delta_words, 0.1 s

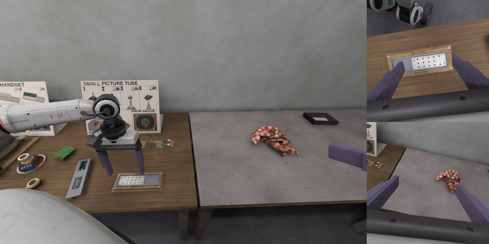R 327 178 147, -10 54 83, 99 -1 12, 128. L -214 457 271, 1 98 -20, -100 0 -3, 107. Base. Head 27 39. Camera 547, 0 63 78, 100 0 0

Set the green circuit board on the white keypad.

L down 1 away 4 ccw 1 B500500500 E501500
